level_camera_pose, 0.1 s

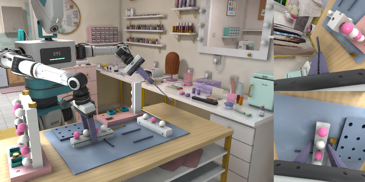R -201 470 950, 14 98 10, -58 0 82, 59. L 86 309 1342, 70 60 -39, -68 73 -11, 3. Base. Camera 503, 0 27 96, 100 -1 0
R450617488514598510442500582059 L522577585570560461432573489003 B500500500

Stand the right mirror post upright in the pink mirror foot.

R450619488514598510442500581059 L522577585570560461432573489000
